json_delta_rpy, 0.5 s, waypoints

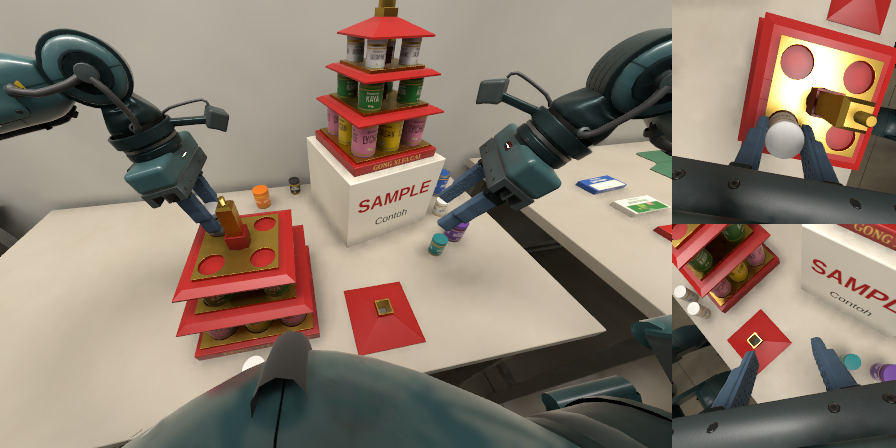R 344 -233 975, 25 43 -87, 87 -50 0, 60. L 418 138 949, 0 -21 -98, -100 -1 0, 35. Base. Head -10 44. Camera 110 -14 1198, 71 -12 -69, -17 -99 0

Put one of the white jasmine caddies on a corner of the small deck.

{"right": {"position": {"x": 2.9, "y": -6.6, "z": 3.1}, "rotation": {"roll": -0.5, "pitch": 0.1, "yaw": 0.5}}, "left": {"position": {"x": -0.1, "y": -0.3, "z": -4.5}, "rotation": {"roll": 0.0, "pitch": 0.0, "yaw": 0.5}, "grip": 0.42}, "base": {"forward": -0.1, "left": 0.0, "turn_left": 0.0}}
